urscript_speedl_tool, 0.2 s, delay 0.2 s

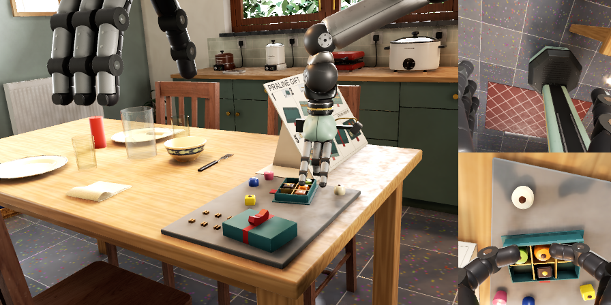R 197 357 1015, -2 100 0, -35 -1 -94, 29, tips 0 -24 129, 23 103 129, 0 22 130, -23 102 129. L -80 35 403, 0 100 0, 44 0 90, 126, tips 0 76 145, 23 -74 147, 0 -74 147, -23 -74 147. Base. Camera 424, -2 28 96, 100 7 0

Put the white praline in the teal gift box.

speedl(in_tool([0.039, -0.006, 0.031, 0.00, 0.00, 0.00]), a=5) # right
rq_move(196) # right
set_thumb([0.000, 0.000, 0.000]) # right
set_index([0.000, 0.000, 0.000]) # right
set_middle([0.000, 0.000, 0.000]) # right
set_ring([0.000, 0.000, 0.000]) # right
speedl(in_tool([0.003, 0.000, 0.001, 0.00, 0.00, 0.00]), a=5) # left
rq_move(0) # left
set_thumb([0.000, 0.000, 0.000]) # left
set_index([0.000, 0.000, 0.000]) # left
set_middle([0.000, 0.000, 0.000]) # left
set_ring([0.000, 0.000, 0.000]) # left
set_base([0.000, 0.000, 0.00])
